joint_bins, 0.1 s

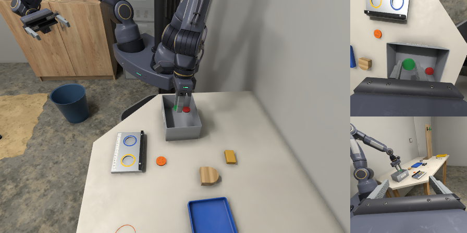R joints 12 30 -1 100 62 87 56, 450 -100 1015, -4 100 -7, 99 3 -14, 110. L joints 20 -3 -17 125 -24 37 116, 294 426 870, 18 9 -98, -63 -75 -18, 34. Torso joints 426. Camera 692 718 1341, -54 -41 -73, -66 74 7

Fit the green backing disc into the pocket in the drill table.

128 128 128 128 128 128 128 255 127 130 133 130 116 111 145 64 128
